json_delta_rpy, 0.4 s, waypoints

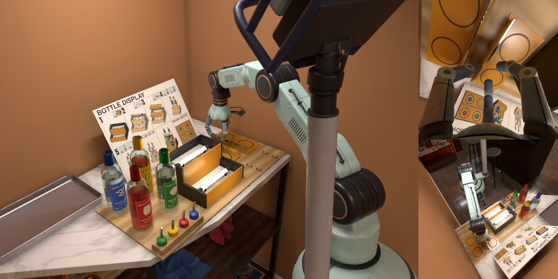R 623 -117 82, 2 0 -100, -21 98 -1, 36, tips 0 -26 147, 23 13 147, -22 13 146. Base. Camera -332 705 806, 67 -54 -51, -63 -78 -1

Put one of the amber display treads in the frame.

{"arm": {"position": {"x": -0.4, "y": -0.8, "z": -39.4}, "rotation": {"roll": 0.0, "pitch": 0.1, "yaw": 0.0}, "thumb": {"thumb_x": 0.0, "thumb_y": 0.9, "thumb_z": -0.1}, "index": {"index_x": 0.1, "index_y": 0.0, "index_z": -0.1}, "middle": {"middle_x": -0.1, "middle_y": 0.0, "middle_z": -0.1}}, "base": {"forward": -0.2, "left": -0.2, "turn_left": 0.0}}
